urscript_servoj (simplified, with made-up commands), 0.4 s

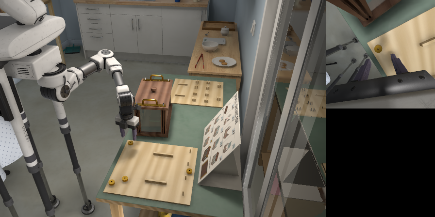R joints -78 93 100 139 96 81 42, 552 53 78, 0 0 -100, 98 -22 0, 57. Torso joints 649. Base. Camera 966 -986 965, -18 82 -55, 98 21 -1
servoj([-1.3649, 1.6240, 1.7520, 2.4194, 1.6725, 1.4110, 0.7349])
rq_move(123)
set_torso([0.649])
set_base([0.000, 0.000, 0.0000])

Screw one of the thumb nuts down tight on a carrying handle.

servoj([-1.3953, 1.5944, 1.8281, 2.3947, 1.7480, 1.3868, 0.6169])
